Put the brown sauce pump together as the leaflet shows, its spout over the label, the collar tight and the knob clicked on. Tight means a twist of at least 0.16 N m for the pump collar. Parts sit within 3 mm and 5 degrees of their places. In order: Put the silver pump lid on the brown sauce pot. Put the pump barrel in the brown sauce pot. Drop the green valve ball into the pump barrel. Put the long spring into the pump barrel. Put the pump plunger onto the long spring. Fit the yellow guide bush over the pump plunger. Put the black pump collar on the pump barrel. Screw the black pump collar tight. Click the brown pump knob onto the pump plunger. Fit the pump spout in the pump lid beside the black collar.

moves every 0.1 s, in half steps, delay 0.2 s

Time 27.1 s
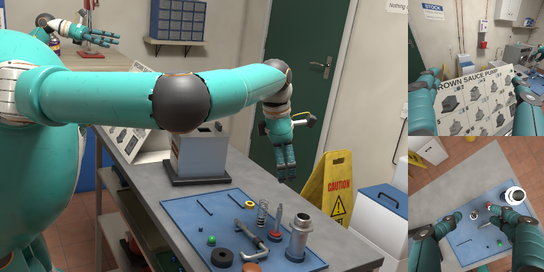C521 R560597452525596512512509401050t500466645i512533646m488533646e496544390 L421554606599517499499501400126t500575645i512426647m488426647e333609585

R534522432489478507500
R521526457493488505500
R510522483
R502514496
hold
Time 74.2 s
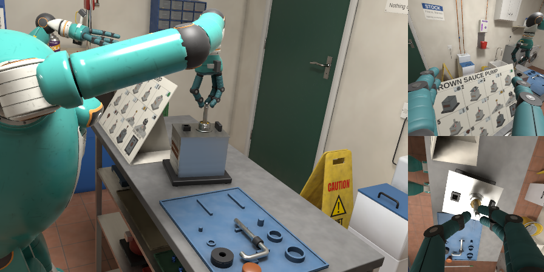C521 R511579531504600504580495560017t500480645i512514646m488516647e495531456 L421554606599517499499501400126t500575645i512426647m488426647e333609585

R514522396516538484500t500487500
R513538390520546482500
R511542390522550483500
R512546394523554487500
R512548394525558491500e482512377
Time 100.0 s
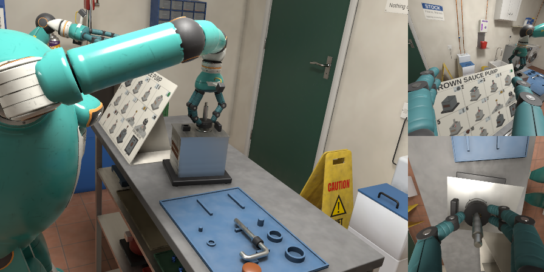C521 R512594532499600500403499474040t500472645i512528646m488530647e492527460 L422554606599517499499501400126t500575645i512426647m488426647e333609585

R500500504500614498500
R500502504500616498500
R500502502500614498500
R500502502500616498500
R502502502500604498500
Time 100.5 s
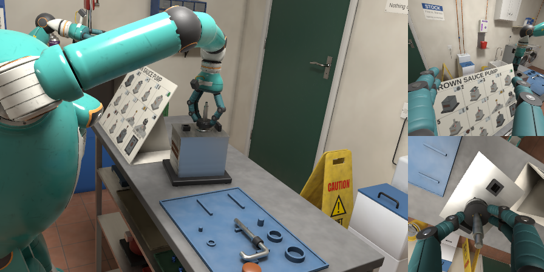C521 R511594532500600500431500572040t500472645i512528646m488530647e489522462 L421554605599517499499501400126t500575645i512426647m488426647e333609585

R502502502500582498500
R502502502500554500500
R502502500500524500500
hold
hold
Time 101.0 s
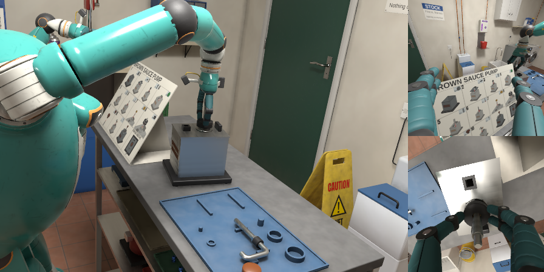C521 R511594532500600500488500599040t500471645i512527646m488529647e488520463 L421554606599517499499501400126t500575645i512426647m488426647e333609585

R502500500500494500500t500508498i500494499m500492498
R502500500500488500500t500503500i500498500m500497500
R502498502500470500500t500499500i500501500m500501500
R502498502500448500500t500498500i500502500m500503500
R502498500500422500500t500498500i500504500m500504500
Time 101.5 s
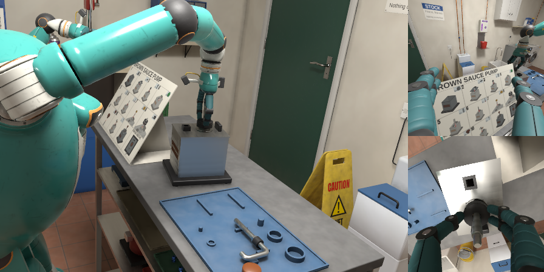C521 R511594532500600500477499597042t500470646i512528646m488530647e488520462 L421554606599517499499501400126t500575645i512426647m488426647e333609585

R502498500500404500500t500498500i500504500
R500500502500396502500t500498500
R500500502500394502500i500502500
R500500502500394500500t500498500i500502500e504512500
R500500500500394500500
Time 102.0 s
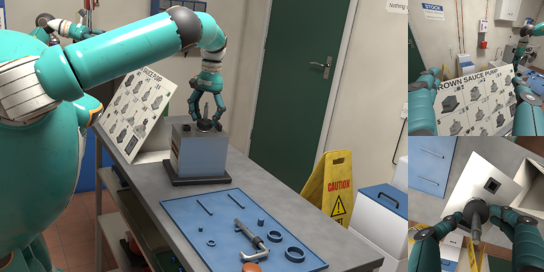C521 R512593532499600501411499546049t500466646i512532646m488533647e491524461 L422554606599517499499501400126t500575645i512426647m488426647e333609585

R498500500500394500500
R500504502500394500500
R500502502500394500500
R498500500500392502500
R498500500500394502500
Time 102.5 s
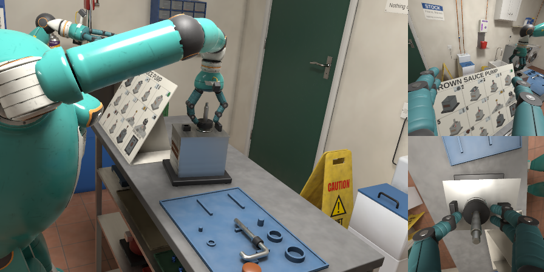C521 R512593532500600500409500459051t500466646i512533646m488533647e492527460 L422554606599517499499501400126t500575645i512426647m488426647e333609585

R500500502500394500500
R500504500500394500500
R498506500500398502500
R500506500500414502500
R500504500500436500500
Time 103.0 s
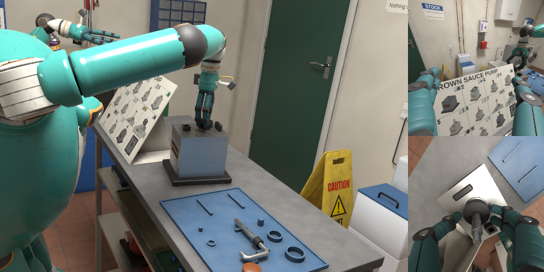C521 R511594532500600500493500400051t500465646i512533646m488533647e494532460 L422554606599517499499501400126t500575645i512426647m488426647e333609585

R500502500500464500500
hold
hold
hold
Rt500505500i500496500m500495500
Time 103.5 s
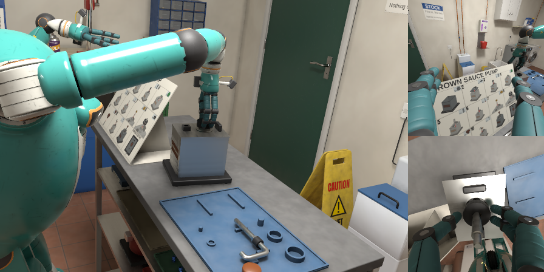C521 R511595532500600500524500403051t500465646i512533646m488533647e495534460 L422554606599517499499501400126t500575645i512426647m488426647e333609585

hold
Rt500505500i500496500m500495500
Rt500505500i500496500m500500499
Rt500503499i500498500m500498499
Rt500508498i500495499m500493499
Rt500512496i500491498m500489498
Rt500513496i500490498m500489498
R500500500500514500500t500513497i500489498m500489498e498490500
R500500500500540500500
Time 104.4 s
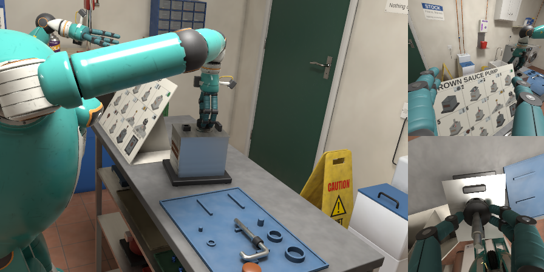C521 R511595532500600500524500403042t500471645i512530646m488530646e495534460 L422554606599517499499501400126t500575645i512426647m488426647e333609585

R500500500500570498500
R500500500500596498500i500490498
R500500500500612498500
R500500500500616500500
R500500500500618500500
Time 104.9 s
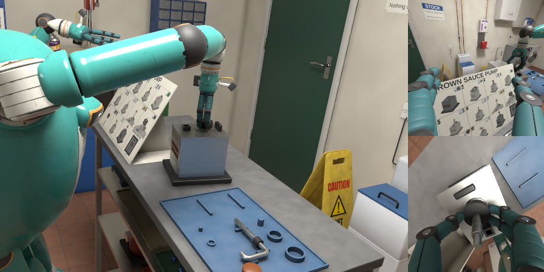C521 R511595532500600500465500406041t500471645i512529646m488529646e494531460 L422554606599517499499501400126t500575645i512426647m488426647e333609585

R500500500500618498500
R500500500500618498500
R500500500500618500500
R500500500500618500500e489480505
R500500500498618498500
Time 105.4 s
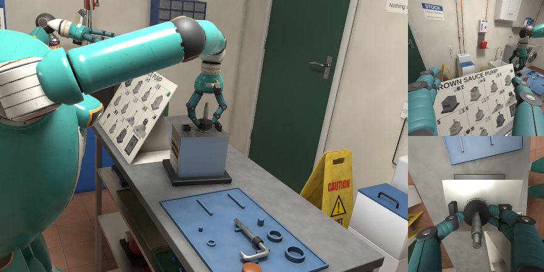C521 R512595532500600500401500488041t500471645i512529646m488529646e492527460 L422554606599517499499501400126t500575645i512426647m488426647e333609585

R498500500498604498500
R500500500500584500500
R500500500502556500500
R500500500500528500500
hold
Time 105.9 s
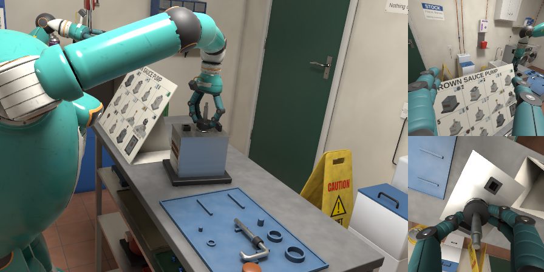C521 R512595532500600500430500572041t500470646i512529646m488528646e490523462 L422554606599517499499501400126t500575645i512426647m488426647e333609585

hold
R500500500500522500500t500515496
R500500500500540500500
R500500500500530500500
hold
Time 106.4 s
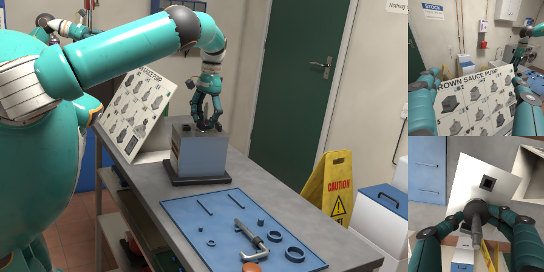C521 R512595532500600500443500582041t500470646i512529646m488528646e489522462 L422554606599517499499501400126t500575645i512426647m488426647e333609585

R500502502500504500500
hold
hold
R500502502502518500500
R500502502502532500500
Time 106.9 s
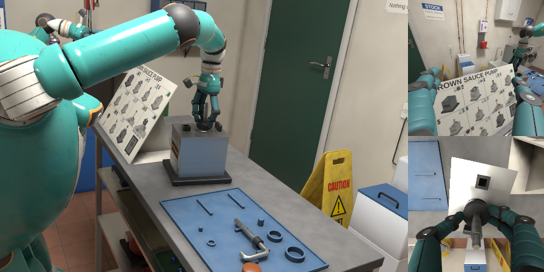C521 R511595531500600500450500587041t500471645i512528646m488529647e489522462 L421554606599517499499501400126t500575645i512426647m488426647e333609585

R500502502500524500500
R498502500
hold
hold
R496502500500522500500
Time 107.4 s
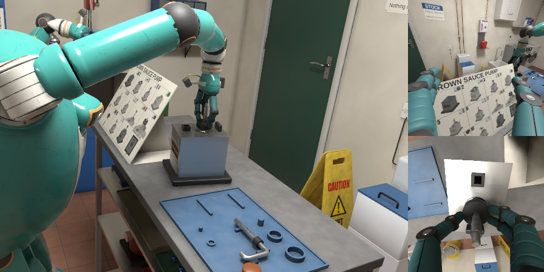C521 R512595532500600500463500593040t500471645i512529646m488527646e489521462 L422554606599517499499501400126t500575645i512426647m488426647e333609585

R496502500500540500500
R496502500500532502500
R494504501
Ri500490498m500494499
hold
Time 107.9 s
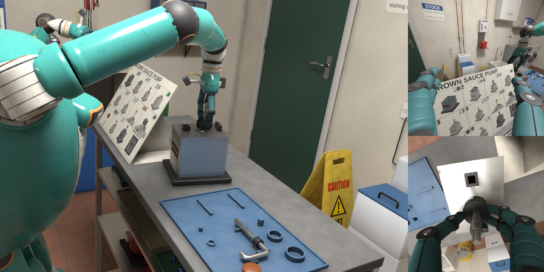C521 R512594532500600501482499598039t500471645i512529646m488526646e488521462 L422554606599517499499501400126t500575645i512426647m488426647e333609585

hold
R494506501498522500500
R494506501498540500500
R496504502500530500500
R496506502
hold
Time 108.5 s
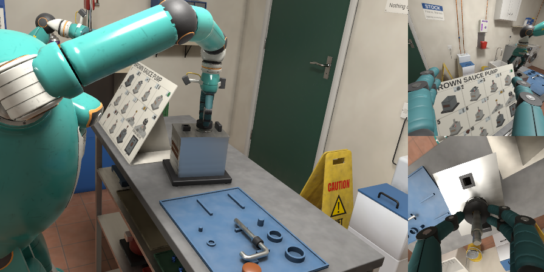C521 R512594531500600500499500600040t500470646i512528646m488527646e487520463 L421554605599517499499501400126t500575645i512426647m488426647e333609585

hold
R498504502t500512497i500493499m500494499
Rt500504499i500498499m500498499
R498502502t500499500i500501500m500501500
R498498502t500498500i500502500m500502500
R498482502t500498500i500504500m500504500
R500460500t500497500i500505500m500505500
R503432490502496496500t500496500i500505501m500506500
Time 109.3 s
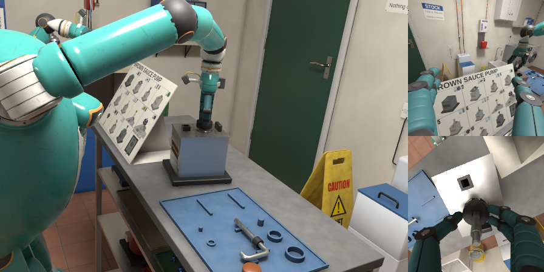C521 R511594532500600500500500600045t500467646i512529646m488529646e487519463 L422554606599517499499501400126t500575645i512426647m488426647e333609585

R505416473503488494500
R514424444505476487500i500502500
R522446413506466481500
R526472394505460477500i500501500
R525494388503456475500e500464375
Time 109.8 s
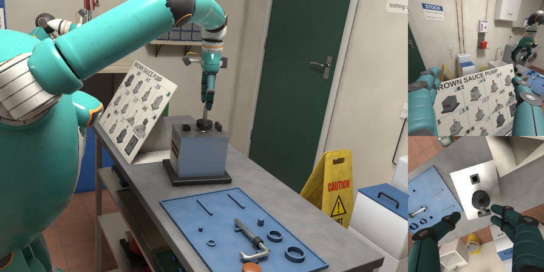C521 R513576523508600504488497599054t500463646i512535646m488535646e486506447 L421554606599516499499501400126t500575645i512426647m488426647e333609585

R526510390501450474500
R526518390499446474500
R526528390493446475500
R526530390491446475500
R526534392488444479500
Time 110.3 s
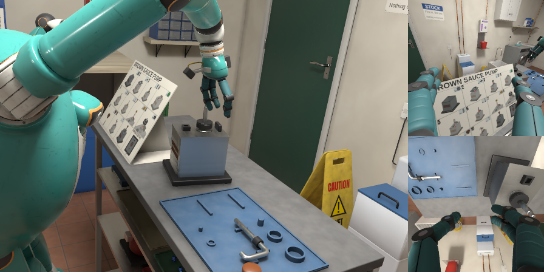C521 R521576493528595514445504583055t500463646i512536647m488535646e485502413 L421554606599517499499501400126t500575645i512426647m488426647e333609585

R524538395482442482500e484534399
R526542396478442486500e482536412
R527542400477442493500e479540420
R527544400476442499500
R527546400474444505500
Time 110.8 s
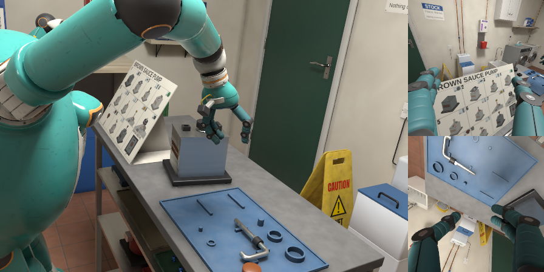C521 R528586465536592517413526542055t500463646i512536647m488535646e480512386 L422554606599517499499501400126t500575645i512426647m488426647e333609585

R527552400473444509500e493544455
R527552404475444513500e496538466
R527554406478448517500
R528556408480450516500
R526562408482452518500
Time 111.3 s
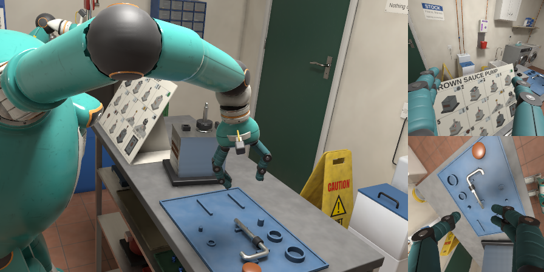C521 R534599437521597511403522487055t500463646i512536647m488535646e477523374 L422554606599517499499501400126t500575645i512426647m488426647e333609585

R524566415484458518500
R522570429488466516500
R518568446491474513500
R510554467495484509500
R503536488
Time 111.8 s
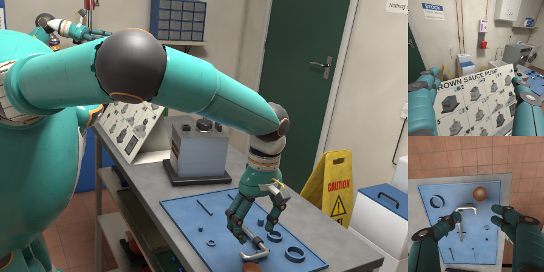C521 R540617415502600502414503449055t500463646i512536647m488535646e482530376 L422554606599517499499501400126t500575645i512426647m488426647e333609585

R500518498e504512500
hold
hold
R500502500
hold
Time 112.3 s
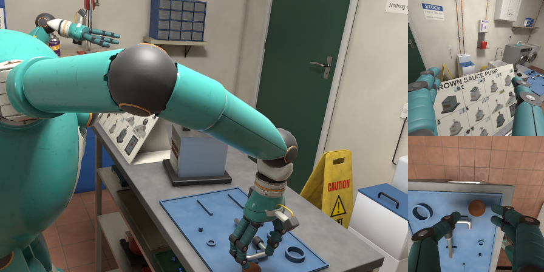C521 R541624412500600500416500445055t500463646i512536647m488535646e484533376 L421554606599517499499501400126t500575645i512426647m488426647e333609585

hold
R498520500t500505500i500496500m500496500
R496540502i500495500m500495500
R496542502t500505500i500495500
R498532502t500505500i500495500m500495500
